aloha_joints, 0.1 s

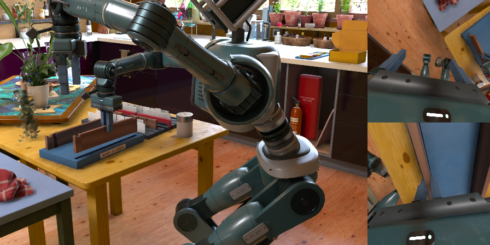R joints 87 42 -89 102 -92 89 5, 463 -166 95, 1 1 -100, 82 -57 0, 11. L joints 132 34 -114 82 124 -97 43, 482 196 330, 0 0 -100, 0 -100 0, 110. Torso joints 175. Base. Camera 184 1298 564, 0 -96 -29, -100 0 0
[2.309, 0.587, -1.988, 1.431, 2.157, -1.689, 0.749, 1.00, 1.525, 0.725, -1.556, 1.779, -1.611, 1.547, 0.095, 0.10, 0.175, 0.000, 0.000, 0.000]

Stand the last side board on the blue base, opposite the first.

[2.309, 0.588, -1.988, 1.432, 2.156, -1.689, 0.750, 1.00, 1.514, 0.717, -1.561, 1.771, -1.622, 1.535, 0.095, 0.00, 0.175, 0.000, 0.000, 0.000]
